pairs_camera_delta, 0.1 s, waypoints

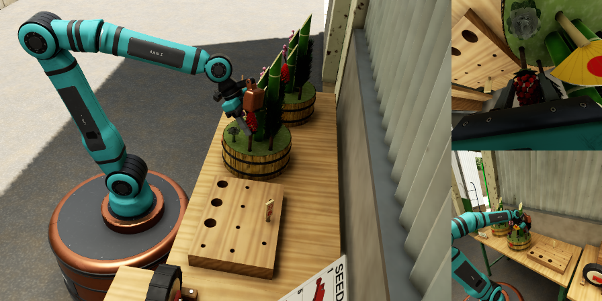R 85 -76 1326, 48 82 31, 49 -54 68, 47. Camera 971, 0 -79 -62

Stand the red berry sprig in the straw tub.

position x=+0 y=+0 z=-1 rotation rx=-0.2 ry=-0.3 rz=+0.1 grip=+16
